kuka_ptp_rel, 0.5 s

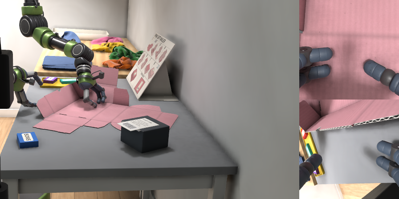R joints 29 -17 90 85 -110 66, 333 -124 849, 18 76 -63, 0 -64 -77, 76, tips 0 -47 146, 12 46 147, -12 46 146. L joints -21 0 83 32 -51 85, 533 36 786, 48 8 -87, -1 -100 -9, 39, tips 0 26 126, 12 -28 131, -12 -30 128. Torso joints 697. Base. Camera 1167 -1415 1284, -26 92 -28, 95 29 7

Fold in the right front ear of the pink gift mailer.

R: PTP_REL {A1 -0.06, A2 -0.06, A3 -0.01, A4 -0.01, A5 0.07, A6 -0.07}
R: GRIP(76.0)
L: PTP_REL {A1 0.08, A2 -0.07, A3 0.17, A4 0.00, A5 -0.13, A6 -0.02}
L: GRIP(31.8)
L: SET_thumb({thumb_x 0.0, thumb_y -6.9, thumb_z -2.0})
L: SET_index({index_x 0.0, index_y 5.3, index_z -1.1})
L: SET_middle({middle_x 0.0, middle_y 0.6, middle_z -1.5})
